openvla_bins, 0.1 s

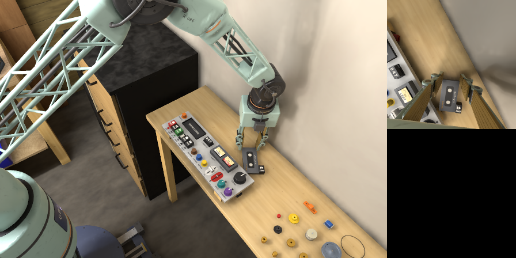R 219 58 1122, 1 59 81, 100 2 -2, 55. Base. Camera 947, -2 -63 -78

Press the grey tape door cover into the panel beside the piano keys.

128 131 127 127 124 122 66 128 128 128
